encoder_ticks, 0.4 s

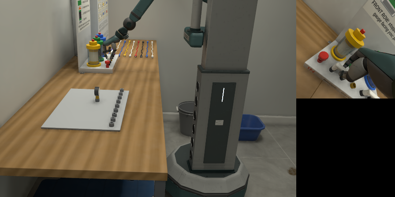R joints -85 54 90 -4 -1, 97 653 74, 1 5 -100, 7 100 5, 3, tips 16 34 123, 16 57 125, 7 45 63. Torso joints 728. Base. Camera -1700 509 518, 93 -5 -37, -5 -100 3
1076,2661,3077,2003,2041,3,16,34,123,16,57,125,7,45,63,728,0,0,2048

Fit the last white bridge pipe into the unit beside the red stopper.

1077,2689,3061,2000,2041,0,19,65,109,22,27,109,7,45,63,727,0,0,2048
